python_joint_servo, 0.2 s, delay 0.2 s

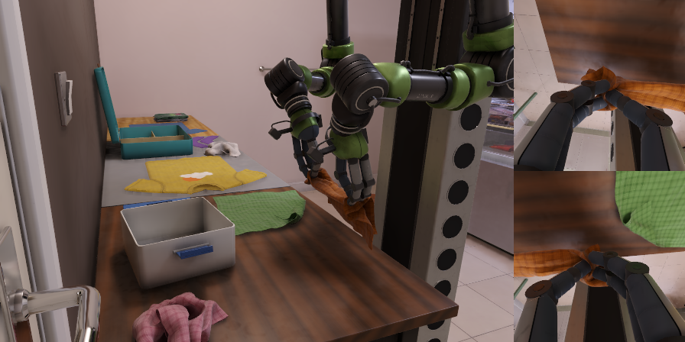R joints -38 -22 117 39 -79 129, 222 -4 169, -20 0 -98, 2 -100 0, 0, tips 0 -17 143, 12 -5 143, -12 -3 143. L joints 8 -30 123 35 -107 94, 218 195 169, -23 9 -97, -1 -100 -9, 0, tips 0 16 143, 12 4 144, -12 4 142. Torso joints 793. Base. Camera 627 792 425, -31 -91 -28, -95 32 1
right.servo_j([-0.659, -0.384, 2.048, 0.672, -1.380, 2.249])
right.gripper.move(0.000)
right.move_thumb(0.000, -0.017, 0.143)
right.move_index(0.012, -0.005, 0.143)
right.move_middle(-0.012, -0.003, 0.143)
left.servo_j([0.134, -0.516, 2.143, 0.607, -1.874, 1.634])
left.gripper.move(0.000)
left.move_thumb(0.000, 0.016, 0.143)
left.move_index(0.012, 0.004, 0.144)
left.move_middle(-0.012, 0.004, 0.142)
torso.move(0.793)
base.move(0.000, 0.000, 0.000)

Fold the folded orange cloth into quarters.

right.servo_j([-0.660, -0.385, 2.052, 0.674, -1.385, 2.255])
right.move_thumb(0.000, 0.006, 0.132)
right.move_index(0.012, -0.019, 0.135)
right.move_middle(-0.012, -0.017, 0.135)
left.servo_j([0.133, -0.517, 2.148, 0.605, -1.883, 1.639])
left.move_thumb(0.000, -0.008, 0.131)
left.move_index(0.012, 0.021, 0.133)
left.move_middle(-0.012, 0.017, 0.134)
